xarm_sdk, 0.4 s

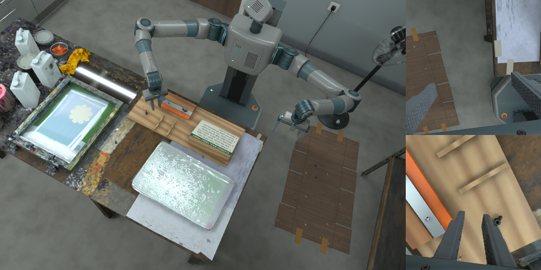R 625 -350 83, -1 1 -100, 74 -67 -1, 30. L 523 379 187, 0 0 -100, 0 -100 0, 128. Base. Camera 1447 122 1579, -46 -9 -88, -39 91 11
right.set_servo_cartesian([625.0, -349.9, 83.3, -179.5, -0.1, 48.1])
right.set_gripper_position(200)
left.set_servo_cartesian([523.0, 379.3, 186.6, 180.0, 0.1, 0.0])
left.set_gripper_position(850)
base.move(0.0, 0.0, 0.0)

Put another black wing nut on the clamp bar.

right.set_servo_cartesian([653.4, -404.4, 81.9, -180.1, 0.3, 35.1])
left.set_servo_cartesian([523.0, 379.0, 186.3, 179.9, 0.1, 0.0])
base.move(0.1, 0.0, 0.0)
